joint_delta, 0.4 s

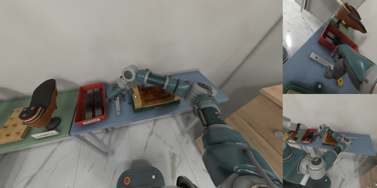R joints 73 24 -77 93 94 -65 -34, 488 102 831, 0 0 -100, -12 99 0, 21, tips 16 21 106, 17 72 107, 6 44 74, -10 40 66, -21 39 59. Torso joints 579. Base. Camera 132 -10 1298, 66 -7 -75, -11 -99 0

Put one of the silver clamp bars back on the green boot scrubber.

R478502494493491512479499t501501500i500501500m500500501r500500501l500500501 B500500500
